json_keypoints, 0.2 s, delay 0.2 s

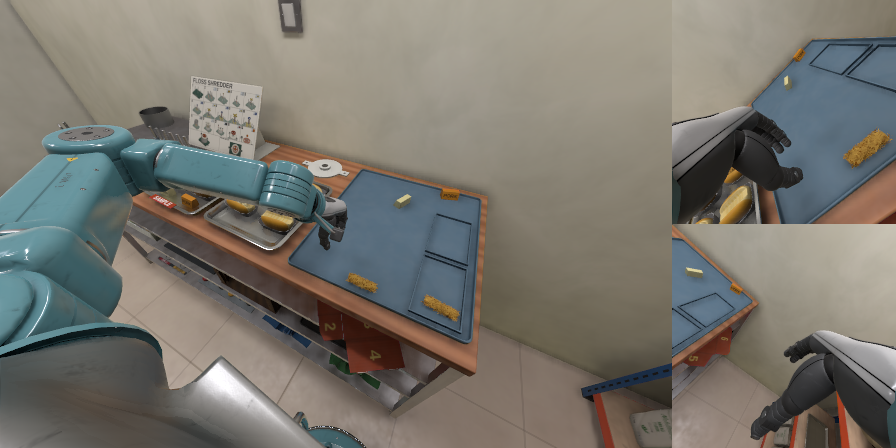R 482 -299 272, 0 0 -100, 100 0 0, 96, tips 15 -12 123, 21 106 124, 4 106 125. L 458 236 105, 0 0 -100, -100 -5 0, 35, tips 15 -22 124, 21 -72 126, 4 -72 125. Base. Head 32 44. Camera 160 43 491, 61 38 -69, 52 -85 0
{"right": {"points": [481.9, -298.5, 391.8, 424.0, -298.7, 271.7, 540.0, -298.7, 271.8], "thumb": [15.0, -12.0, 123.1], "index": [21.2, 105.6, 124.3], "middle": [4.0, 106.3, 125.3]}, "left": {"points": [457.6, 235.3, 224.6, 430.5, 234.1, 104.5, 485.5, 237.0, 104.7], "thumb": [15.0, -21.7, 124.2], "index": [20.9, -71.9, 125.8], "middle": [4.0, -71.8, 125.2]}, "base": [0.0, 0.0, 0.000], "head": [0.550, 0.768]}

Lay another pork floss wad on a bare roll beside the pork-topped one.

{"right": {"points": [482.3, -299.0, 391.4, 424.3, -299.0, 271.4, 540.3, -299.0, 271.4]}, "left": {"points": [439.4, 169.9, 205.7, 411.4, 168.3, 85.8, 466.5, 171.2, 85.6], "thumb": [15.1, -22.1, 124.2], "index": [20.9, -71.5, 125.8], "middle": [4.1, -71.4, 125.2]}, "base": [-0.1, 0.0, 0.000], "head": [0.547, 0.769]}
